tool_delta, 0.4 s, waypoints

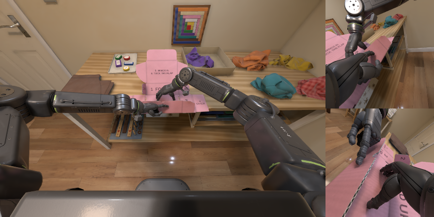R 19 479 438, -2 100 2, -100 -2 7, 81, tips 11 -7 103, 18 89 104, 2 90 105, -10 90 103, -24 88 86. L -28 477 314, 34 93 -15, -69 14 -71, 0, tips 27 -66 79, 23 -118 84, 5 -34 54, -8 -32 50, -19 -32 46. Base. Head 0 52. Camera 1293, 0 79 62, 100 0 0

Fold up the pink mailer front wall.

R501500509503501500500t505501500i500500500m502500500l501500500 L485497486485492500502t500500500i494491488m500500500r500501501l500500500 B500500500
